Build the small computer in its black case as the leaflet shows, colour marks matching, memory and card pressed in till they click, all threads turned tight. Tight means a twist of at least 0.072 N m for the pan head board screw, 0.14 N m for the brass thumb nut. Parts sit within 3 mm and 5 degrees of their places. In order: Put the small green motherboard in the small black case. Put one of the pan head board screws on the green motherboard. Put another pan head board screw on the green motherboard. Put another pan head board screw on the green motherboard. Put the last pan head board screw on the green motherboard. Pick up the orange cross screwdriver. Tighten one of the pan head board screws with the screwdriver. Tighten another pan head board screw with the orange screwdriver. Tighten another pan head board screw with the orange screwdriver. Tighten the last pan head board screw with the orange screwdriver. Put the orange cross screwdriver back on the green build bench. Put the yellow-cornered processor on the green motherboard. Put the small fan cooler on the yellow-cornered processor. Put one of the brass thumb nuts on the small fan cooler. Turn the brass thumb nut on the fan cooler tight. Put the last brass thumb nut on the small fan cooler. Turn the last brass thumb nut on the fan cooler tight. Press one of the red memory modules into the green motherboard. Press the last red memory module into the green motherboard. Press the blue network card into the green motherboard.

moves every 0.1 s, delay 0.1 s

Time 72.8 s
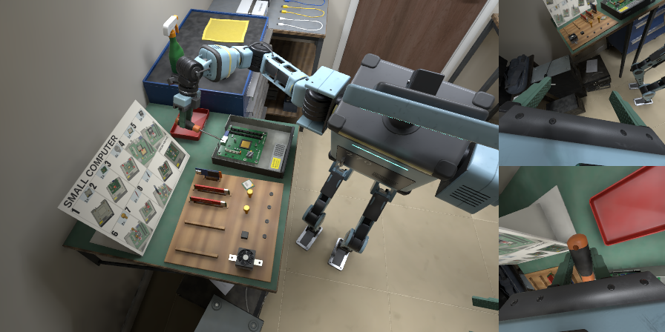C554 R442693435480593471531534589033e509660501 L619661273425557533563547562110e717659299

R514493457499489510500
R514492458500490510500e490502492
R514492459501491510500e487502489
R515490460502490511500e486500488
R516489461503488512500e484498485
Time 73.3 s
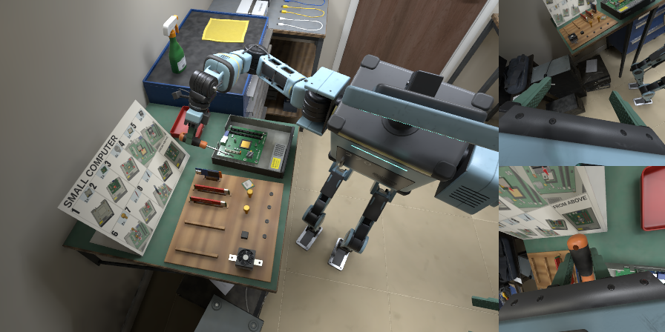C554 R450689412468589467506537593033e503660496 L619661273425557533563547562110e716659299

R519488461505486513500
R521487461506484513500
R523486462507481513500
R525486462508478513500
R526487461510476514500
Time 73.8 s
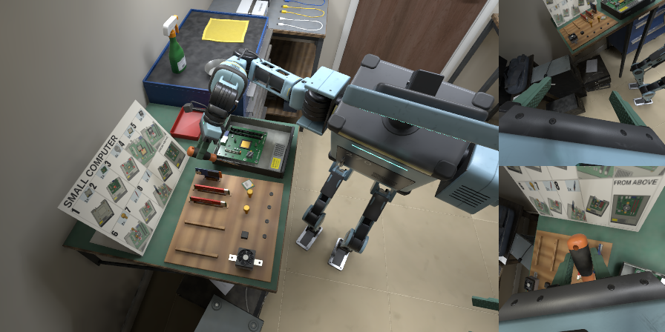C554 R462682391457583464466522591033e492658484 L619661273425557533563547562110e717659299

R525489462510475515500
R519492468508478513500
R513495476506483510500
R507498488503491506500
R503500496501497502500
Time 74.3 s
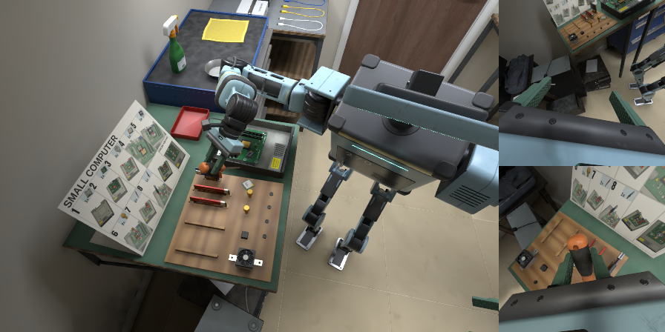C554 R471678376453579459434500576033e485657471 L619661273425557533563547562110e717659299

R500500500
hold
hold
B501502496
B503506488
